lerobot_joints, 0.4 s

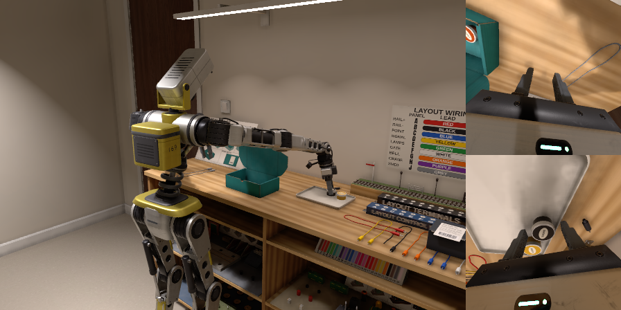R joints 77 31 -104 18 93 -66 63, 589 -488 31, 7 -23 -97, 95 30 0, 67. L joints 77 48 -81 110 77 -83 60, 449 163 136, 16 -11 -98, 4 99 -10, 40. Torso joints 471. Base. Camera -1011 -1020 647, 79 55 -26, 57 -82 -1
{"right_j1.pos": 77.1, "right_j2.pos": 30.5, "right_j3.pos": -103.7, "right_j4.pos": 18.1, "right_j5.pos": 92.8, "right_j6.pos": -66.4, "right_j7.pos": 63.5, "right_grip.pos": 61, "left_j1.pos": 77.1, "left_j2.pos": 47.7, "left_j3.pos": -80.7, "left_j4.pos": 110.0, "left_j5.pos": 76.6, "left_j6.pos": -82.7, "left_j7.pos": 60.0, "left_grip.pos": 36, "t1.pos": 471.4, "forward.pos": 0.0, "left.pos": 0.0, "turn_left.pos": 0.0}

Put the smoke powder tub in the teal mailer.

{"right_j1.pos": 76.9, "right_j2.pos": 30.1, "right_j3.pos": -103.5, "right_j4.pos": 17.2, "right_j5.pos": 93.0, "right_j6.pos": -66.3, "right_j7.pos": 62.9, "right_grip.pos": 25, "left_j1.pos": 77.1, "left_j2.pos": 47.7, "left_j3.pos": -80.7, "left_j4.pos": 109.9, "left_j5.pos": 76.6, "left_j6.pos": -82.7, "left_j7.pos": 60.0, "left_grip.pos": 36, "t1.pos": 471.3, "forward.pos": 0.0, "left.pos": 0.0, "turn_left.pos": 0.0}
